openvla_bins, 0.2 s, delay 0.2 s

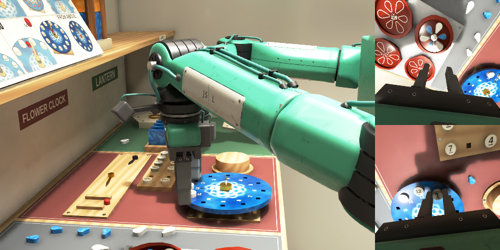R 19 104 1025, 3 96 27, 16 -27 95, 21. L -7 108 736, 3 96 26, -11 -26 96, 36. Base. Camera 435, -3 -96 -26

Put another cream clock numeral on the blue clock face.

128 130 129 128 128 128 0 128 128 128 128 128 128 84 128 128 128
